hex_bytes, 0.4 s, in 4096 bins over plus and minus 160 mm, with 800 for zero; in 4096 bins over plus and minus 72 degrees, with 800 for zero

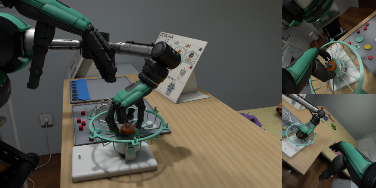R -115 120 409, 0 100 0, 92 0 40, 96, tips 15 -12 123, 21 106 124, 4 106 125, -13 107 122, -28 104 102. L -41 332 651, 0 100 1, 97 0 23, 49, tips 15 -15 124, 24 -80 125, 6 -78 125, -10 -40 63, -21 -40 58. Base. Camera 442, 0 34 94, 100 1 0

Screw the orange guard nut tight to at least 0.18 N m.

8008008008008008000008008008008008008008008008008008008008008008007FE8058088057F960880E7FE7C1802802829800800800800800801820800800800800800800
